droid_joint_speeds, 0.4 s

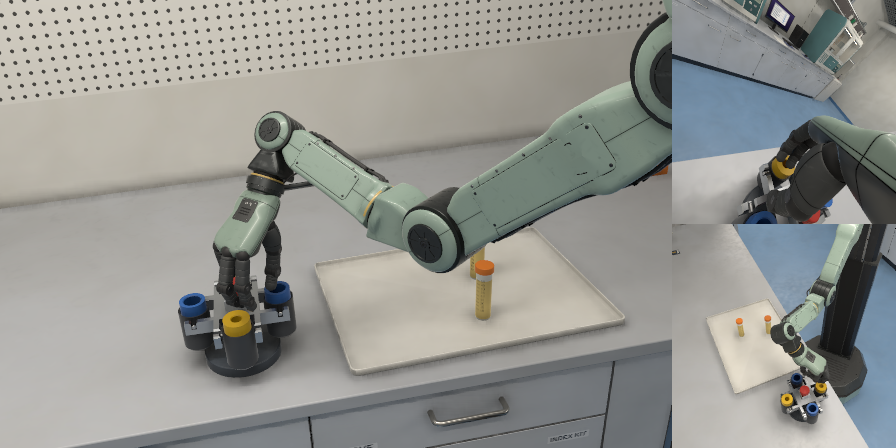R joints 4 42 66 39 -109 -86, 688 73 1065, 1 0 -100, -7 100 0, 44, tips 19 24 149, 31 87 150, 8 88 150, -13 50 70. Torso joints 786. Base. Camera -63 707 1686, 59 -66 -46, -77 -63 -7

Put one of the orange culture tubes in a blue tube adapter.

[0.39, -0.32, 0.59, 0.03, -0.02, 0.45, 0.62, 0.000, 0.000, 0.000, 0.000, 0.000, 0.000, 0.000, 0.000, 0.000, 0.000, -0.002, 0.014, 0.000, 0.000, 0.000, 0.000]
